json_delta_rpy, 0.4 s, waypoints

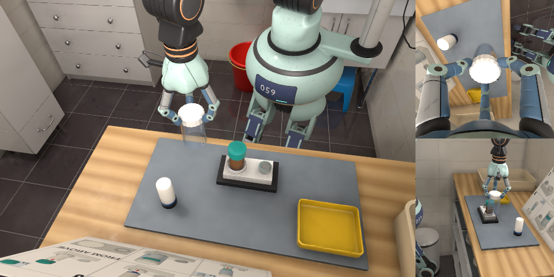R 464 -42 209, -1 1 -100, -93 38 1, 51, tips 0 -33 146, 29 17 146, -29 17 146. Base. Camera 824 263 670, -52 -38 -76, -54 84 -5

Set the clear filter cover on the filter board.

{"arm": {"position": {"x": 5.0, "y": -15.6, "z": -74.0}, "rotation": {"roll": -0.6, "pitch": -0.2, "yaw": -2.9}, "grip": 0.25, "thumb": {"thumb_x": 0.0, "thumb_y": 29.4, "thumb_z": -12.6}, "index": {"index_x": -35.6, "index_y": -20.6, "index_z": -21.0}, "middle": {"middle_x": 36.1, "middle_y": -19.9, "middle_z": -21.0}}}
